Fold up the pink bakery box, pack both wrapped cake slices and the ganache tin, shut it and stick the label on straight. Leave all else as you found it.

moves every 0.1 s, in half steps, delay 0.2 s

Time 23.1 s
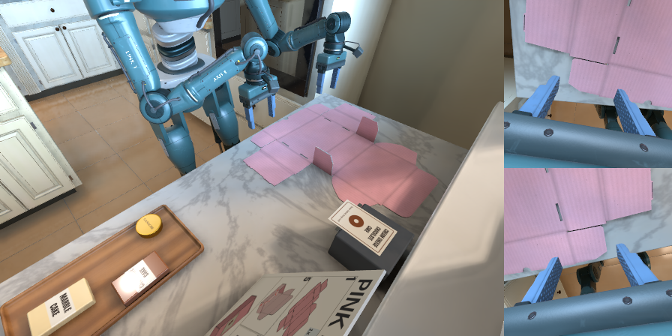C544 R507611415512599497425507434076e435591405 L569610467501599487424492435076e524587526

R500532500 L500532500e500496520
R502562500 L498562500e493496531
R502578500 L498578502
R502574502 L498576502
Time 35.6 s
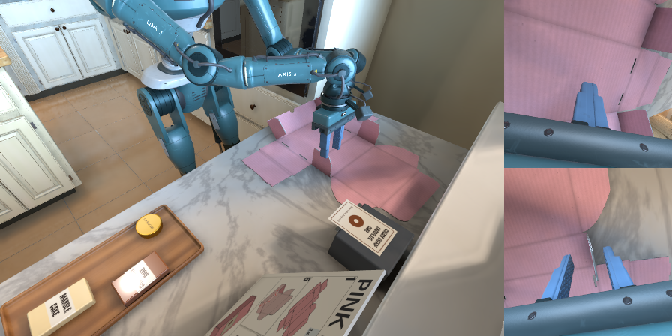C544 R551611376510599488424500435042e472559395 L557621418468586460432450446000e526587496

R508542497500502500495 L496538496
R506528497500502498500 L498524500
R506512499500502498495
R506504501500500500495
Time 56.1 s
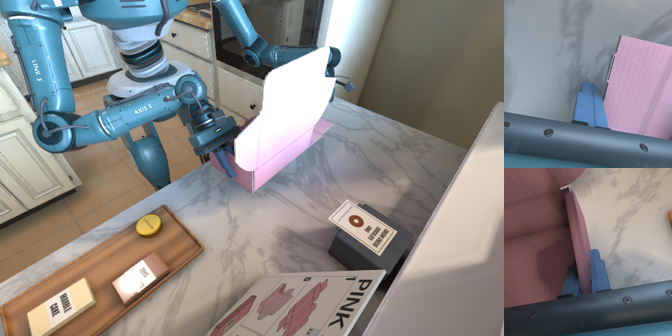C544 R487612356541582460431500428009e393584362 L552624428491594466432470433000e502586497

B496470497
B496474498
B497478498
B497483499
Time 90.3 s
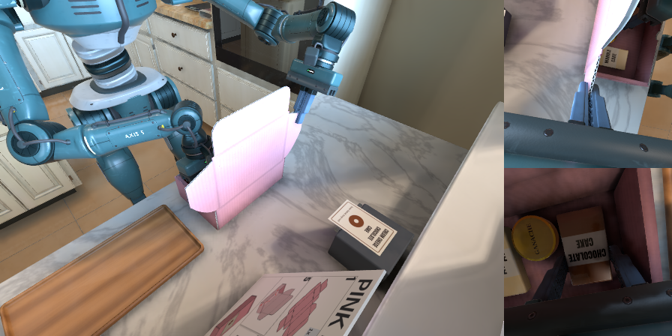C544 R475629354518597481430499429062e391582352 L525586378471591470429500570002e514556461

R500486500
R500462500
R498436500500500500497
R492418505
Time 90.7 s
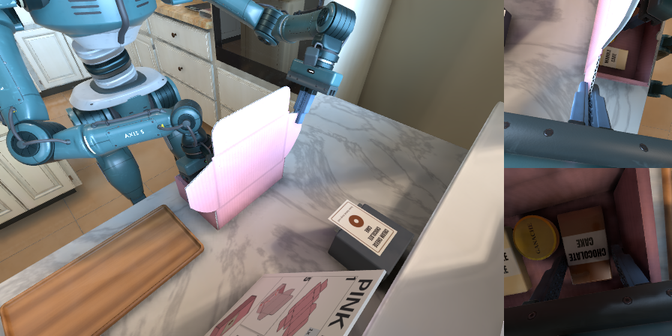C544 R475627354518597481430500428063e391582352 L525586378471591470429500570002e514556461

R491408507500488498497
R489406507500470496500
R488408503500452496497
R490406499499442494500
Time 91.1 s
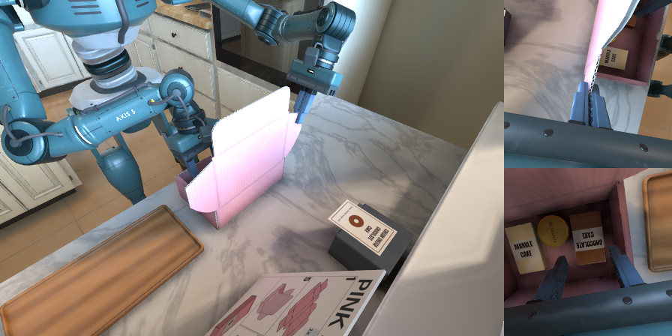C544 R474609355521596483434500425057e393579349 L525586378471591470429500570002e514556461

R491408493499438494497e491456449
R491404489499436492500e491448445
R493408489499436494500e491436441
R493408489499436494500e493430442
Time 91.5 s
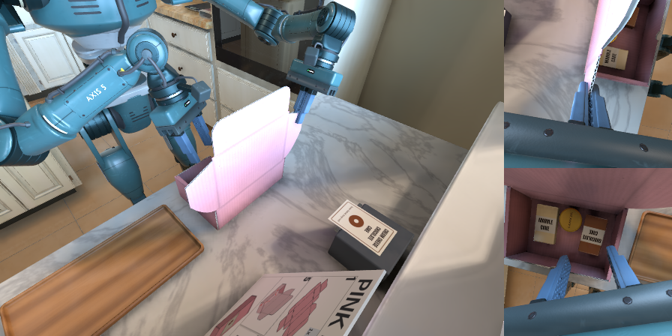C544 R472590354530595493471502404051e391572339 L525586378471591470429500570002e514555461

R497408484501436494500e491422445
R502412478501438492500e498428458
R517418462501438492500
R532434449499436492500
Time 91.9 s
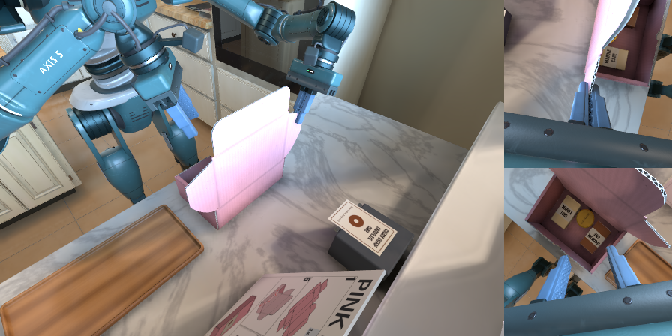C544 R471570351535593509517503401051e390558328 L525586378471591471429500570002e514556461

R545446440499436492500
R552454433499436492500
R541466448499450494500
R522484474500474496500
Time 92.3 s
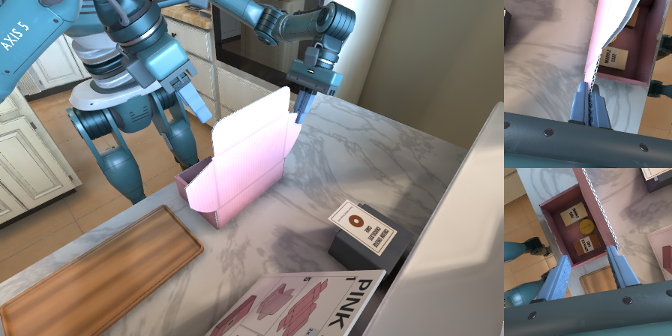C544 R478557340532591525559502419051e394546324 L525586378471591470429500570002e514555461

R505498493
hold
hold
hold
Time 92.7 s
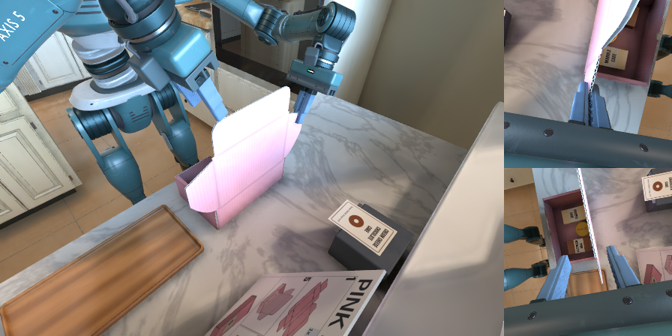C544 R482553335529590531572500430051e400539324 L525586378471591470429500570002e514555461

R509528507
R518554516
R522566522
R520558520500500500460
R513538513500500500460
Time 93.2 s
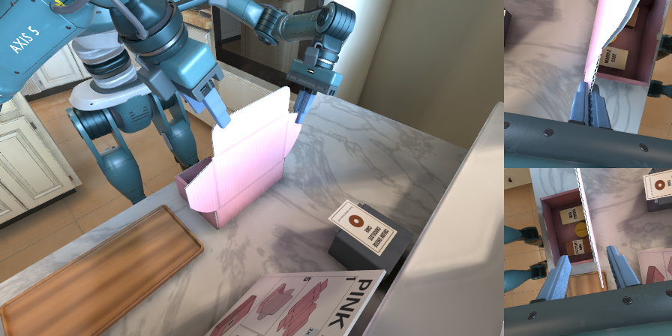C544 R484559336529591530571500430051e400542325 L525586378471591470429500570002e514555461

R505516506500500500460
R500502500500500500460
R500500500
hold
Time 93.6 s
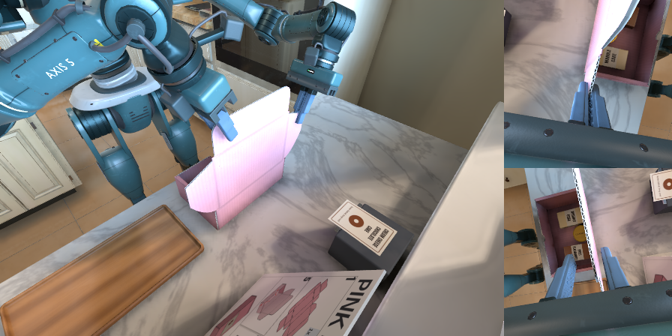C544 R487567339529591530572500430031e401546327 L525586378471591470429500570002e514555461

hold
hold
hold
R498500502500498500500
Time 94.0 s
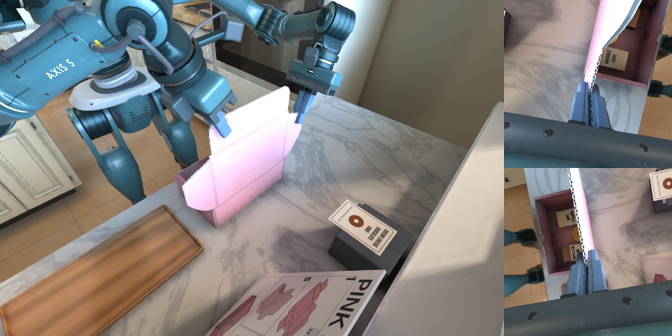C544 R487567339529591530571500430003e401546327 L525586377471591470429500570002e514555461

R498500502496498496500
R493502507480498482500
R487504511463498463500
R483508516449498450500
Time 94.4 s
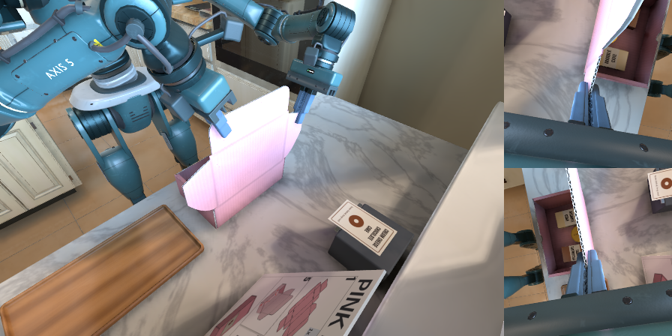C544 R487567339531591529570498429002e401546327 L525586378471591470429500570002e514555461

R481512516443496445500
R483516516440496441500
R485520513440496439500
R489520511445498443500
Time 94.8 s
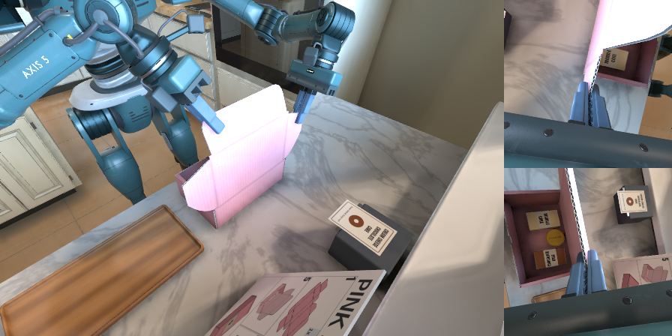C544 R484568342560580499562453437002e385555325 L525586377471591470429500570003e514556461

R491520509447498445500e420572547
R495518507449498448500e427590579
R498516502449498446500e430608617
R498514500451500448500e441606648
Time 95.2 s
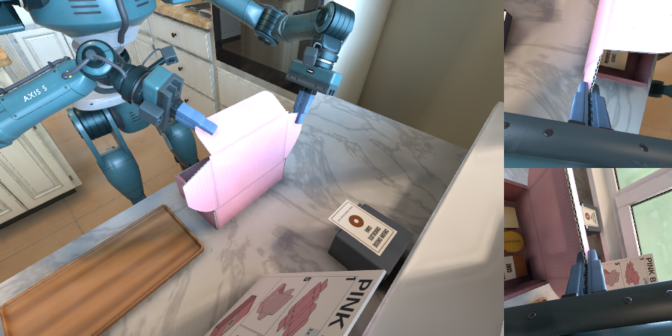C544 R481572344586542473533412467002e367569331 L525586377471591470429501570003e514556461

R498510498456500454500e463594670
R498506496460502457500e494582699
R496510496471502470500
R496508496487502485522
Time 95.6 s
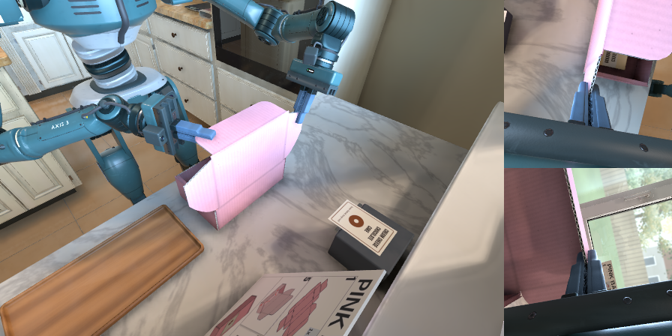C544 R481575345594501467501400500002e356589358 L525585377472591470429501570003e514555461

R500496498508502501500e499496486
R500486498524502518500e491470396
R500492500533500531500
R500496500535500537523
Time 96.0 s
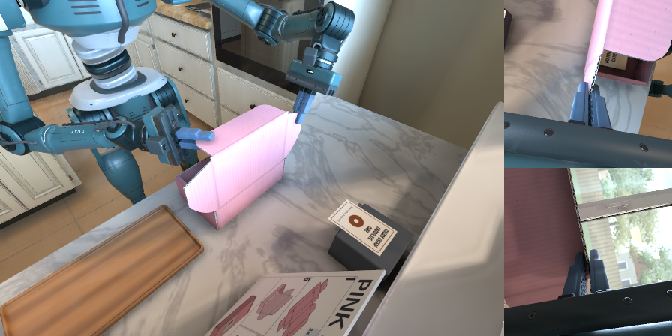C544 R481576345594487468490401511012e356595375 L525586377471591471429500570003e514556461

R504492500542500544500
R504486498549498550500
R500482500549498552500
R490476501547498548500
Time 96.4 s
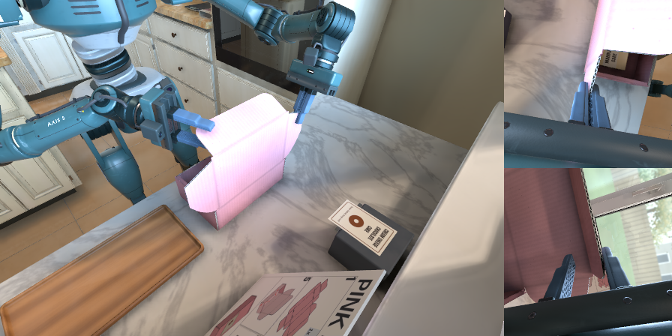C544 R481574344593519467514402485042e359585349 L525586377471591471429500570002e514555461

R474468502535498537506
R453464496520498522500
R444468483518500518500
R443474469529500532500
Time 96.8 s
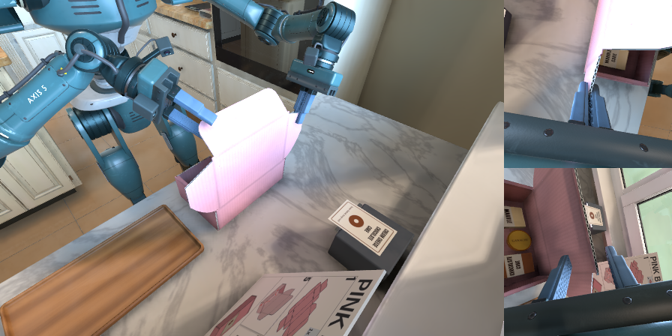C544 R479568344581556480544421457050e371573335 L525586377471591471429500570002e514555461

R456488456540500543500
R476506440547500548500
R494522432549500548500e551464481
R502530432549500548500e563466488
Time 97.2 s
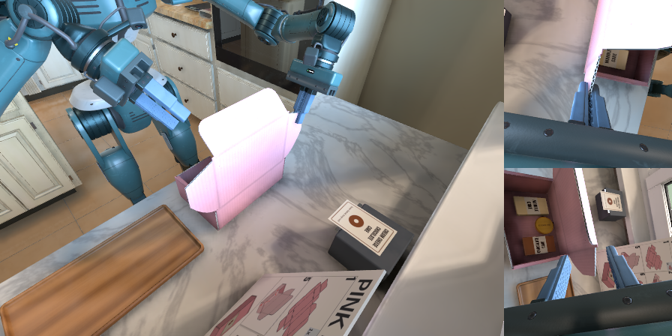C544 R468563338567574493558442443050e371564328 L525586378471591471429500570002e514555461

R507538443542500542500
R514550457533500533500
R518562478522500522500
R520568500
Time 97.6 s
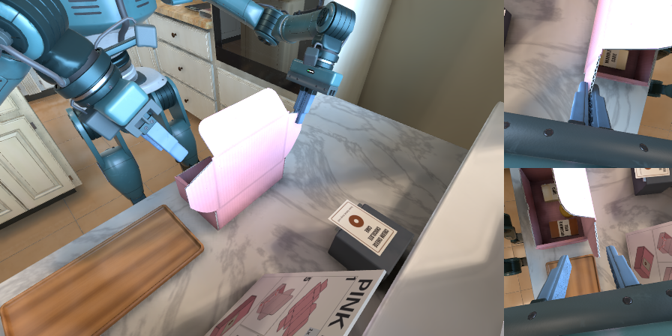C544 R467569325539590521571486431050e382557325 L525586378471591471429500570002e514556461

R521566512502502504500
R518556516
R513540513498500500460
R507520505498500498460
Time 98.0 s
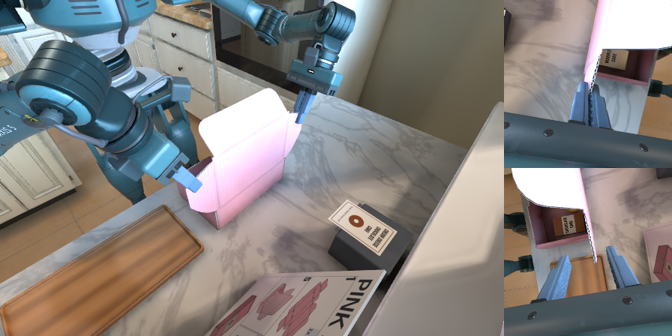C544 R471582324529591531572501430050e388558327 L525586378471591471429500570002e514556461

R502504500500500498460
R500500500500500500464
R500500500
hold
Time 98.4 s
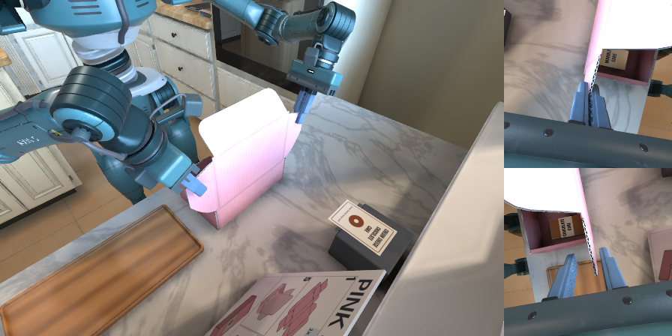C544 R473587325530591530572500430027e388560329 L525586378471591471429500570002e514556461

hold
hold
hold
hold
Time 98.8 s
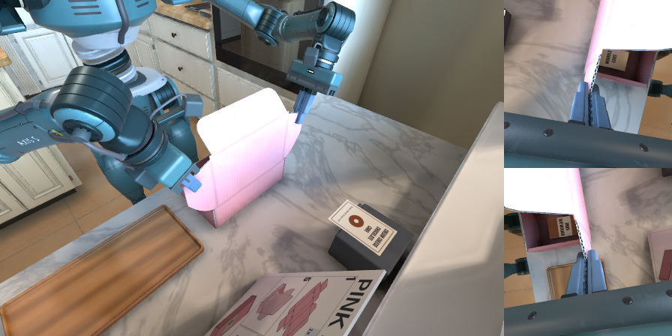C544 R473587325529591530572500430002e389560329 L525586377471591471429500570002e514556461

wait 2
R495500507500524498500 L494500505498476500500
R491500513500548498500 L487500509498452500500
R488500521500566500500 L481500512500434500500
R488500523502576500500 L477500510500424500500
R492502525502582500500 L474500506500418500500
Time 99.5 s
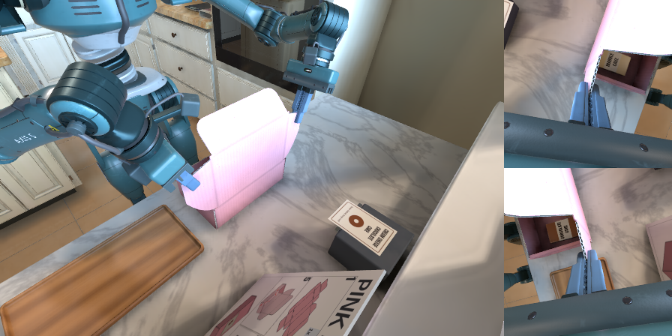C544 R472587326534591525559499419001e385563329 L524586378476591466418501558002e513558466

R494500527502584500500 L472500505500416500500
R501500528502582502500 L474500500500418500500
R503502528502582500500 L474502496500418500500
R505502528500580498500 L471502495496420498500
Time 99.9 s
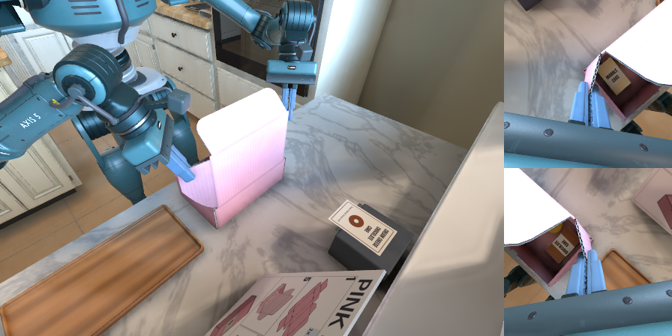C544 R470587331543590502507500400001e380570333 L519586380499591458400501505003e511563473

R505504528497576494500 L471502495494422497500
R502506526495572488500 L472504497489428493500
R500508526493564485500 L474508498483438489500
R494514525488546477500 L474514506478456484500
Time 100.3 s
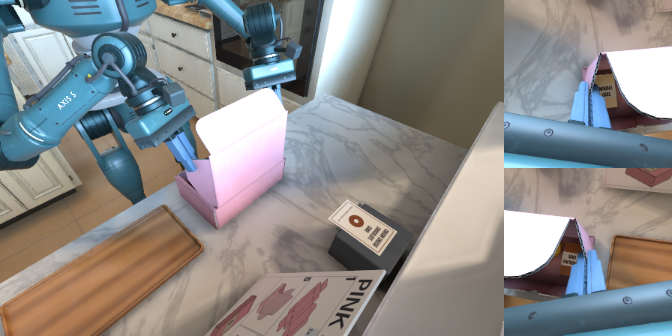C544 R471587337539589477451499413001e386576341 L513586379524589462414501449003e506569468

R486520523481528472500 L475518514472472478500
R476528524471514464500 L474528524465488469500
R470536525462506459500 L475536530460496459500
R470542525458500458500 L477544530460500455500
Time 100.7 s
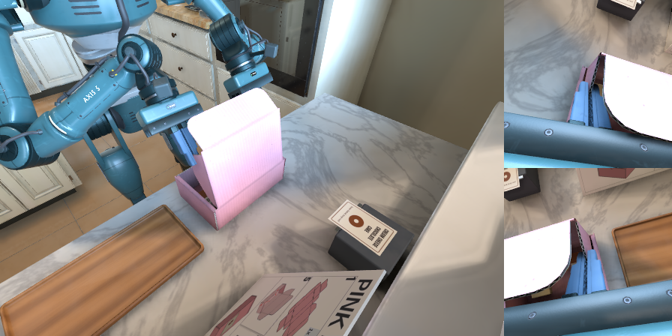C544 R470590343541579455424501434001e385582349 L508588380546579460436498423003e499576468

R472546521458498460500 L480546528460502453500
R475546514459496464500 L484546524464504455500e465508575
R481540510463496469500 L490542521472506460500
R488526505478498482500 L495528512484504475500
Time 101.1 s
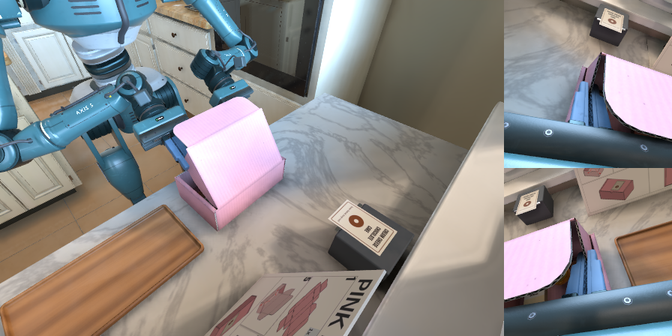C544 R465598348560547435425505434001e365588354 L502596385565547441435494424002e491582488

R494512501491500493522
hold
hold
L502502500
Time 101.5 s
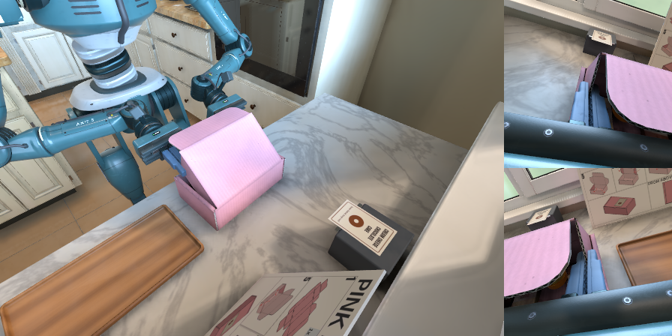C544 R462603350567525431428504431006e357588356 L500601388570526433432496427002e487582495

R496498504
R476490526e486498503
R454482542500498502540e470498505
R445480515499496506500e455484488
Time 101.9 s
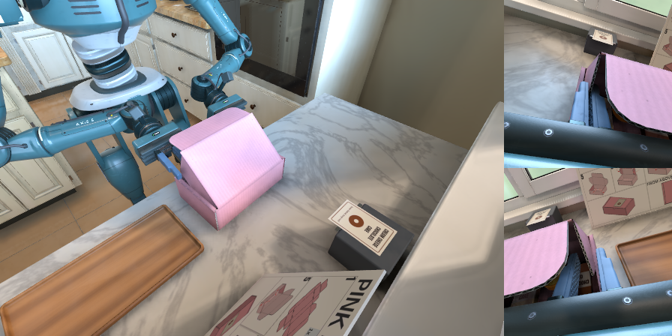C544 R462603350567526430427504431023e357589356 L500602388570526434432496427002e487582495

R450476476495490512500e446466461
R461464451487478531500e451440426
R471450448478464550500
R486436453475456558500
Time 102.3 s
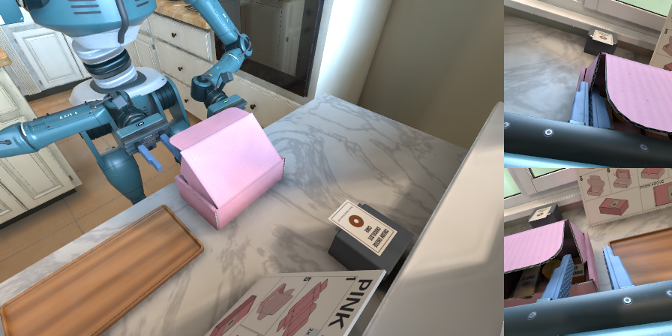C544 R451599353569528433430500429046e348585353 L500602388570526434432496427002e487582495

R497430462474454563500
R513430487474456563500
R529434511474454563500e587448438
R544448538476454562500e628466452
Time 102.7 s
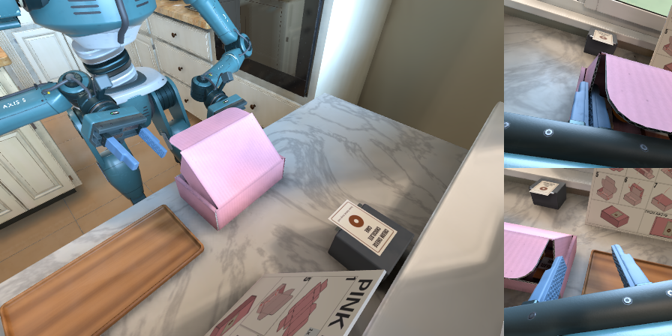C544 R448586343571545447460465416063e344568334 L500602388570526434432496427002e487582495

R549462554474454565500e656472472
R556476565474454565500e670472493
R558488567476456562500e665464509
R558504567477460556500e650452519
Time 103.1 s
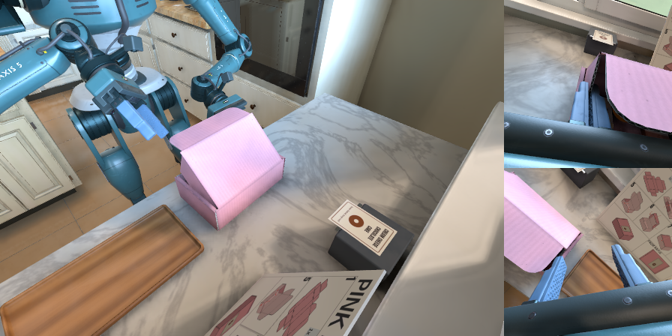C544 R456575349562567458509441419063e368559324 L500602388570526434432496427002e487582495

R556516563480466548500e628434521
R551526556489480529500e596436519
R544532546497492512500e566456520
R527548528e529490513
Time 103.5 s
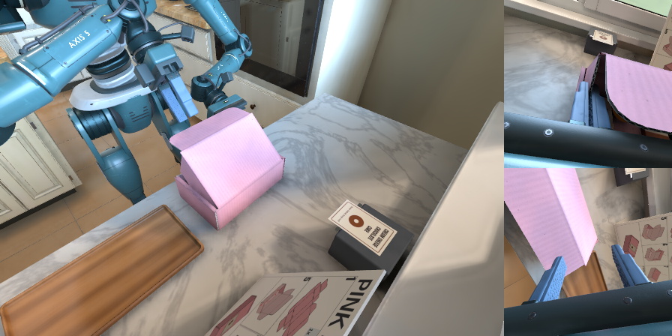C544 R468574363543581461554442439063e399549327 L500602388570526434432496427002e487582495

R511556511
R502540500
R500516498
hold
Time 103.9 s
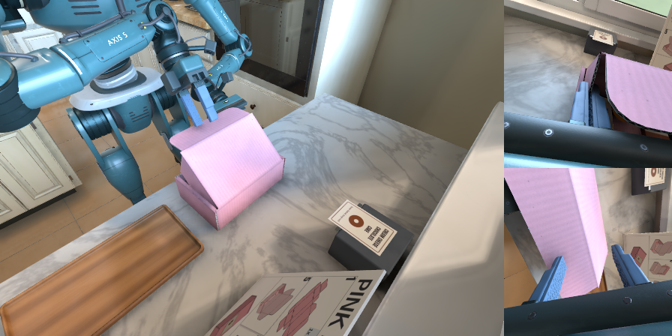C544 R474583369539583461560444442063e408545331 L500602388570526434432496427002e487582495

hold
hold
L502500500500498502522
hold
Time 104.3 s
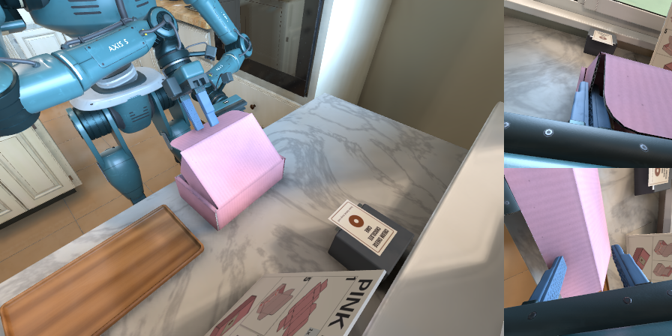C544 R474585369540583461560444442063e407546331 L500602388570525433432497427002e487582495

hold
hold
R500500500
hold
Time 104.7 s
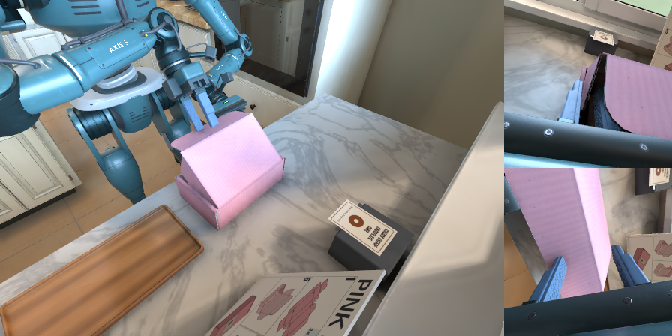C544 R474585369540583461560444442063e407546330 L500602388570525434432497427022e487582495

L496498502
L474490522
L460482548502500502500
L496470565505500506500
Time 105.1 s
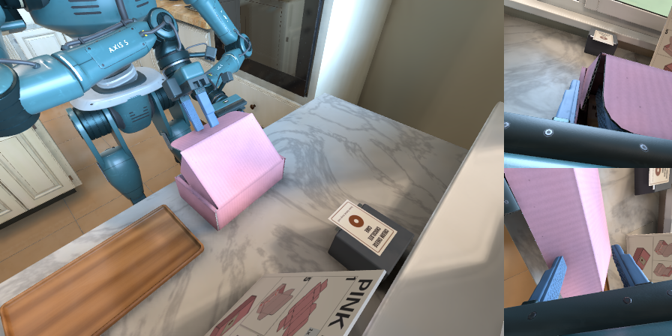C544 R474585369540583461560444442063e407546331 L500601389571526434432496426024e487582495

L546462562509502511500e550432560
L563454532516502521500e567426532
L554450501525504530500e568438494
L545450484529504537500
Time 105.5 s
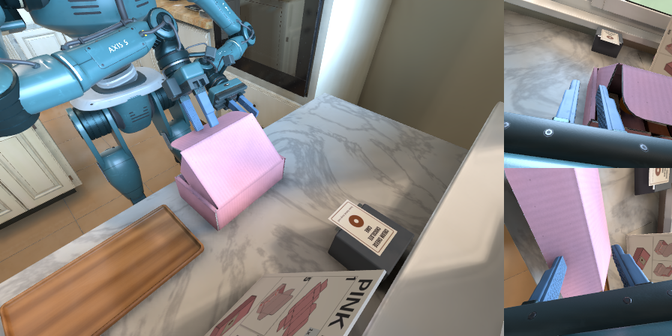C544 R474585369540583461560444442063e407546331 L502595401568533435432496427024e490575506

L542456472532506539500
L540464456532506541500
L537470442532506543540e537500400
L530482429536506547540e527506373
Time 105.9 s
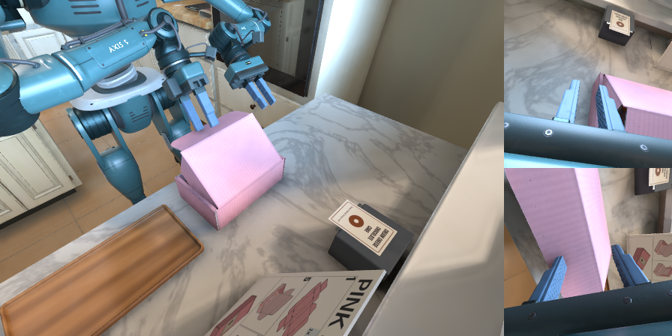C544 R474585369540583461559444442063e407546331 L511585397553562442430493428024e503564501

L520496414541508555540
L510508407543510554540
L494524412541510553540
L485534421536508547540
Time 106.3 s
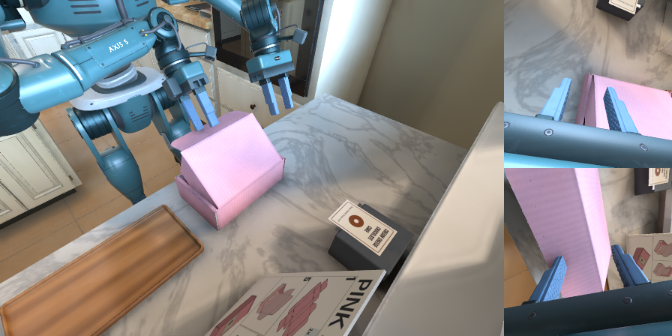C544 R474585369540583461559444442063e407546331 L517582381524589461430488430051e510563476

L480542417528504538540
L480550407518502522537
L481570419509502509500
L485592441
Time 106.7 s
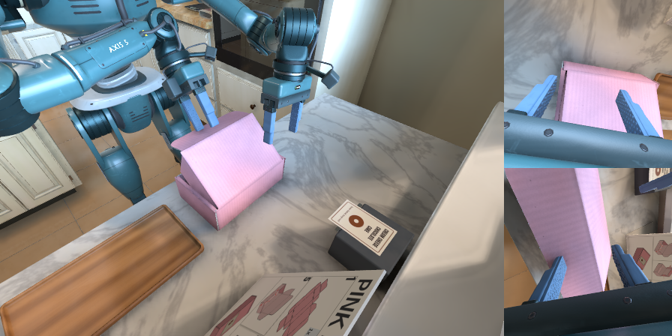C544 R474585369540583461559444442063e407546331 L514589363493598483431483430087e508557446

L489610469
L491616489
L488594505
L485554515500498498500
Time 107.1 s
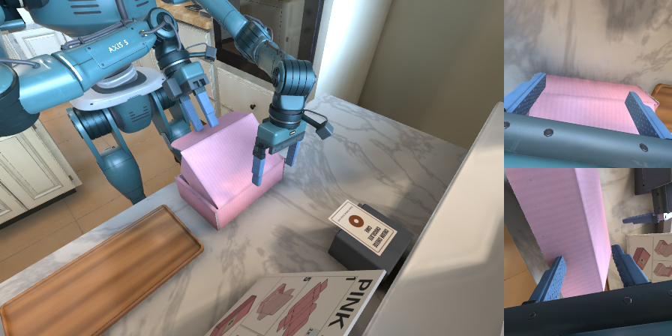C544 R474585369540583461560444442063e407546331 L511607352490598486430483431110e500558433

L489522515
L495508509
hold
hold
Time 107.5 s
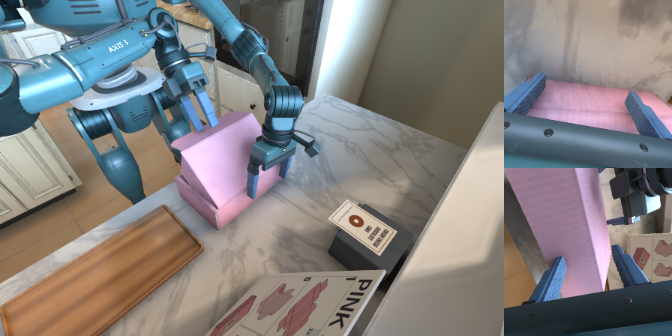C544 R474585369540583461560444442063e407546331 L508617354491599486431483430110e497564435

R502516498
R502534498500500500496
R502542498
R502540500500500500492
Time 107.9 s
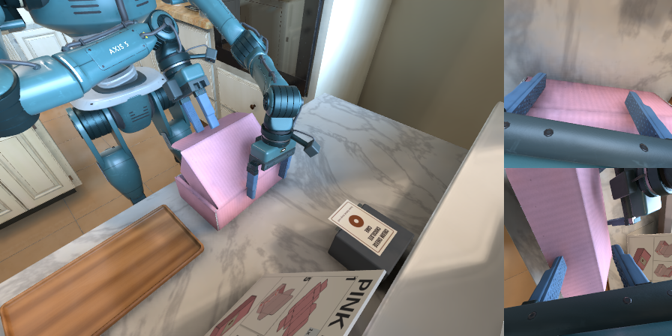C544 R474587369540583461560444442063e407546331 L508617354491599486431483430110e497564435

R504536498
R504532496500500500493
R505526491
R509522489
